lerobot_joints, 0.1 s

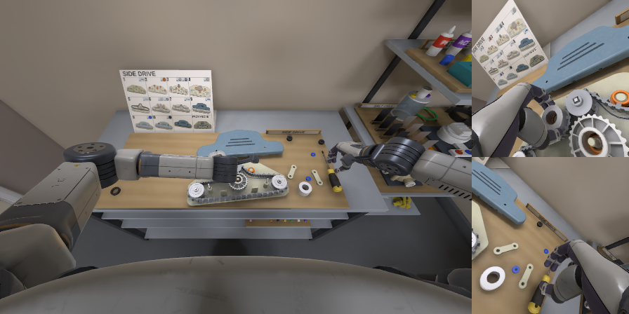R joints 43 84 -66 122 45 -45 49, 463 -360 149, 0 0 -100, 100 10 0, 27, tips 15 26 124, 24 68 125, 6 67 125, -10 40 66, -22 39 60. L joints 62 24 -97 108 22 -96 108, 487 59 74, 3 4 -100, -94 -33 -4, 43, tips 15 -19 124, 23 -76 126, 6 -77 126, -10 -43 56, -22 -42 51. Torso joints 754. Base. Head 0 54. Camera 123 1 676, 58 0 -81, 0 -100 0
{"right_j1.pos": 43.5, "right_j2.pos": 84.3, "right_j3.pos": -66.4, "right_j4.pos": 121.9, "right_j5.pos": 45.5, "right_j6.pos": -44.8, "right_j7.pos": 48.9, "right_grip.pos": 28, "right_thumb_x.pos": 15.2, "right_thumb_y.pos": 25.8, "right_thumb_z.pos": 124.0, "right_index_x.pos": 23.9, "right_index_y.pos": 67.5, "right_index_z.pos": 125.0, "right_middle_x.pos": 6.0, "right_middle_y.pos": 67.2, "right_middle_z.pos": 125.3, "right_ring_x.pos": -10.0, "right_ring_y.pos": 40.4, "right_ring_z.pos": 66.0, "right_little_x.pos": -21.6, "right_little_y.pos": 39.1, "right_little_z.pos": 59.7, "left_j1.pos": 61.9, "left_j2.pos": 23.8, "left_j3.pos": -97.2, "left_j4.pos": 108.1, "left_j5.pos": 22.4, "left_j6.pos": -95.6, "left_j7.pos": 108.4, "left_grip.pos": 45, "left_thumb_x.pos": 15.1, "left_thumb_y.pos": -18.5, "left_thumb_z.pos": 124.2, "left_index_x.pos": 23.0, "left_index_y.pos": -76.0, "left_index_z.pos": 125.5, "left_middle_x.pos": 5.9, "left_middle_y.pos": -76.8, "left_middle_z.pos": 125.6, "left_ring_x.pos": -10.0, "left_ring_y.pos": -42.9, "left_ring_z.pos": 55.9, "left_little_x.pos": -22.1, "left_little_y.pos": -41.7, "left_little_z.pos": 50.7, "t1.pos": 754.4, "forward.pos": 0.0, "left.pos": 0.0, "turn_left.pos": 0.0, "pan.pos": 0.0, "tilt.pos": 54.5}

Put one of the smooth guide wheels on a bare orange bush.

{"right_j1.pos": 43.5, "right_j2.pos": 84.3, "right_j3.pos": -66.4, "right_j4.pos": 121.8, "right_j5.pos": 45.5, "right_j6.pos": -44.8, "right_j7.pos": 48.9, "right_grip.pos": 28, "right_thumb_x.pos": 15.2, "right_thumb_y.pos": 25.9, "right_thumb_z.pos": 124.0, "right_index_x.pos": 23.8, "right_index_y.pos": 67.8, "right_index_z.pos": 125.0, "right_middle_x.pos": 5.9, "right_middle_y.pos": 67.4, "right_middle_z.pos": 125.3, "right_ring_x.pos": -10.0, "right_ring_y.pos": 40.3, "right_ring_z.pos": 65.2, "right_little_x.pos": -21.3, "right_little_y.pos": 39.1, "right_little_z.pos": 59.8, "left_j1.pos": 63.4, "left_j2.pos": 27.2, "left_j3.pos": -99.7, "left_j4.pos": 109.8, "left_j5.pos": 21.7, "left_j6.pos": -86.3, "left_j7.pos": 101.5, "left_grip.pos": 30, "left_thumb_x.pos": 18.8, "left_thumb_y.pos": -59.9, "left_thumb_z.pos": 108.5, "left_index_x.pos": 20.9, "left_index_y.pos": -52.1, "left_index_z.pos": 119.4, "left_middle_x.pos": 5.8, "left_middle_y.pos": -54.2, "left_middle_z.pos": 118.1, "left_ring_x.pos": -10.2, "left_ring_y.pos": -43.1, "left_ring_z.pos": 55.8, "left_little_x.pos": -21.5, "left_little_y.pos": -41.9, "left_little_z.pos": 51.4, "t1.pos": 754.5, "forward.pos": 0.0, "left.pos": 0.1, "turn_left.pos": 0.0, "pan.pos": -0.2, "tilt.pos": 54.4}
